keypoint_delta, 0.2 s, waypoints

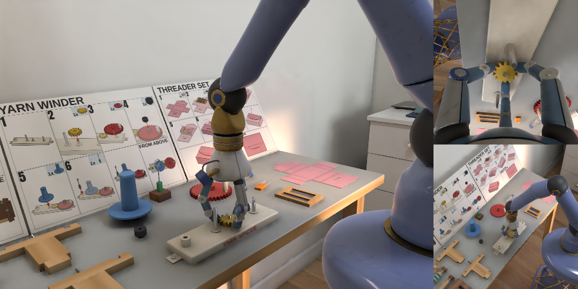R 17 345 689, 0 100 0, -45 0 89, 40, tips 0 -29 146, 24 13 146, -24 13 146. Base. Camera 378, -1 26 96, 100 3 0

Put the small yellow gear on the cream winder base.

R500499500497500504502500496t500499500i501500500m499500500 B500500500
